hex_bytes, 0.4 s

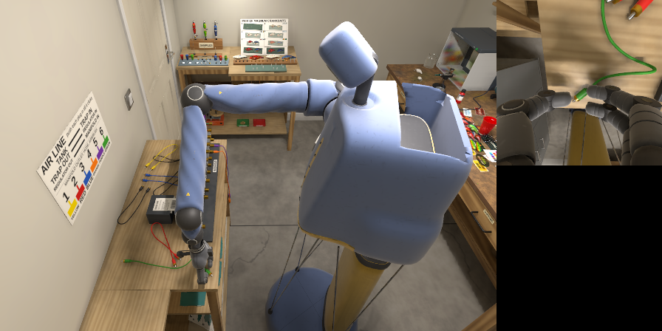R -174 1198 640, 9 100 0, 1 0 100, 23, tips 0 -24 159, 15 21 160, -15 22 160. Base. Camera 2076, 0 69 73, 100 0 0

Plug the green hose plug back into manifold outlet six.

7947D66EB885805DB7D93800800800800811801800800800800800800
